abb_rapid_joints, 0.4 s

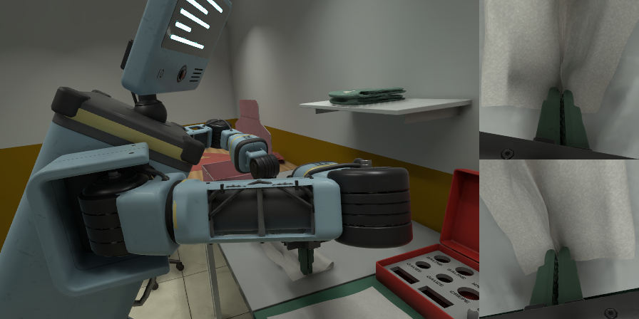R joints 122 29 -106 112 86 -75 -5, 438 -93 16, -1 1 -100, 100 -2 -1, 2. L joints 121 35 -105 117 83 -77 -7, 430 128 16, 0 0 -100, -100 0 0, 2. Torso joints 355. Base. Camera 134 -691 466, 25 94 -24, 95 -28 -10
T_ROB_R: MoveAbsJ [121.9,28.8,-105.9,112.1,85.9,-74.8,-5.4], vmax, fine, tool0;
T_ROB_R: g_MoveTo 2.1;
T_ROB_L: MoveAbsJ [120.8,35.0,-105.0,116.9,83.2,-76.8,-7.3], vmax, fine, tool0;
T_ROB_L: g_MoveTo 2.1;
Set_torso [354.7];
Set_base [0.0,0.0,0.0];

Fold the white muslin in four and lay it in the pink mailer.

T_ROB_R: MoveAbsJ [121.5,28.7,-106.0,111.4,85.5,-74.5,-5.9], vmax, fine, tool0;
T_ROB_R: g_MoveTo 0.0;
T_ROB_L: MoveAbsJ [120.5,34.8,-105.1,116.2,83.0,-76.6,-7.8], vmax, fine, tool0;
T_ROB_L: g_MoveTo 0.0;
Set_base [0.0,-0.1,0.0];
